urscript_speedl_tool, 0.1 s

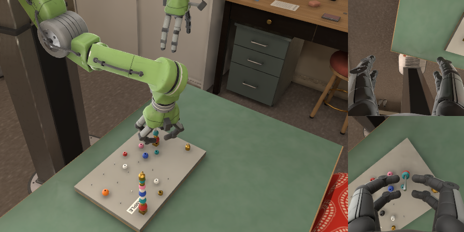R -21 657 708, -9 96 25, 94 0 35, 22, tips 18 -19 131, 18 19 131, -18 19 131, -18 -19 131. L 28 503 1025, 0 100 0, -34 0 -94, 126, tips 18 74 147, 18 -74 147, -18 -74 147, -18 74 147. Base. Camera 726, 2 63 77, 100 -4 0

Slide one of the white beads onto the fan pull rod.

speedl(in_tool([-0.107, -0.087, -0.075, -0.03, -0.26, 0.09]), a=5) # right
rq_move(210) # right
set_thumb([0.000, 0.000, 0.000]) # right
set_index([0.000, 0.000, 0.000]) # right
set_middle([0.000, 0.000, 0.000]) # right
set_ring([0.000, 0.000, 0.000]) # right
speedl(in_tool([0.000, 0.000, 0.000, 0.00, 0.00, 0.00]), a=5) # left
rq_move(0) # left
set_thumb([0.000, 0.000, 0.000]) # left
set_index([0.000, 0.000, 0.000]) # left
set_middle([0.000, 0.000, 0.000]) # left
set_ring([0.000, 0.000, 0.000]) # left
set_base([0.000, 0.000, 0.00])
